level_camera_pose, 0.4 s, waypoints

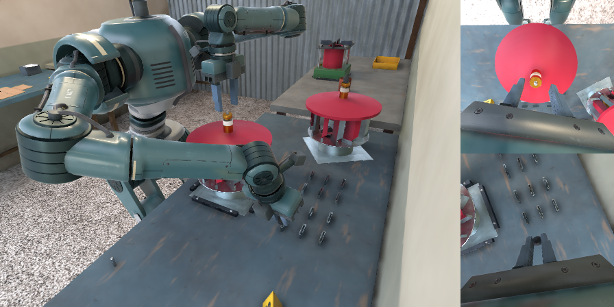R 89 451 452, 28 91 30, 75 -1 -66, 16. L -26 274 710, 1 100 -1, 70 0 71, 50. Base. Camera 561, -3 52 85, 100 6 0
R522613363528591530575499434016 L494569427501600499570500571050 B500500500

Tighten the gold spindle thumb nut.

R512595382522591534584500446000 L506565439496600498536503593050
